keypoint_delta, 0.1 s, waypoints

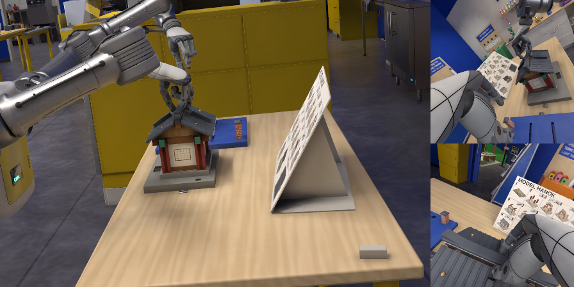R -137 354 1669, 2 97 25, 100 0 -7, 13, tips 15 30 134, 17 68 135, 7 48 68, -11 46 61. L -135 297 2024, 13 96 -24, -44 28 86, 28, tips 14 -20 134, 16 -82 135, 7 -47 80, -11 -43 71. Base. Camera 536, -3 27 96, 99 11 0

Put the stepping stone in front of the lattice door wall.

R501496501485500499513500496t498490500i499512500m500499508r500499505 L500500500498502505502500497t500500500i500500500m500500500r500500500 B501501500
